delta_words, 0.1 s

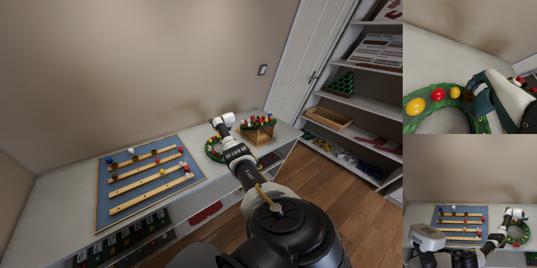R 166 605 747, 4 100 -2, 11 1 99, 27, tips 15 24 124, 24 65 125, 6 67 125, -10 43 56, -22 42 51. Base. Camera 1473, 1 62 78, 100 -2 0

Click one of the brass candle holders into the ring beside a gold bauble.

R down 10 near 2 tipaway 0 close 15t504539484i497481493m500480491r500500499l501499501 B500500500
